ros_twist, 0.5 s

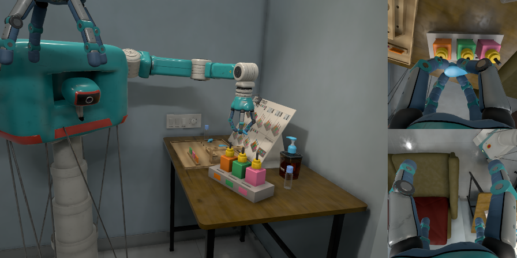R 513 -319 1215, 0 0 -100, 0 100 0, 126, tips 0 -73 123, 72 0 123, 0 72 123, -72 0 123. L 515 385 961, -1 -1 -100, 92 40 -1, 22, tips 0 19 123, 17 0 123, 0 -17 123, -19 0 123. Base. Camera 895 -562 1222, -51 82 -26, 84 53 3

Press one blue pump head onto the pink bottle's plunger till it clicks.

right_twist: {linear: {x: 0.000, y: 0.000, z: 0.000}, angular: {x: 0.00, y: 0.00, z: 0.00}}
right_gripper: {position: 0.126}
right_thumb: {thumb_x: 0.000, thumb_y: 0.000, thumb_z: 0.000}
right_index: {index_x: 0.000, index_y: 0.000, index_z: 0.000}
right_middle: {middle_x: 0.000, middle_y: 0.000, middle_z: 0.000}
right_ring: {ring_x: 0.000, ring_y: 0.000, ring_z: 0.000}
left_twist: {linear: {x: 0.172, y: -0.105, z: 0.020}, angular: {x: 0.00, y: 0.01, z: 1.23}}
left_gripper: {position: 0.007}
left_thumb: {thumb_x: 0.000, thumb_y: -0.002, thumb_z: -0.002}
left_index: {index_x: 0.000, index_y: 0.000, index_z: 0.000}
left_middle: {middle_x: 0.000, middle_y: 0.000, middle_z: -0.001}
left_ring: {ring_x: 0.000, ring_y: 0.000, ring_z: 0.000}
cmd_vel: {linear: {x: 0.000, y: 0.000}, angular: {z: 0.000}}
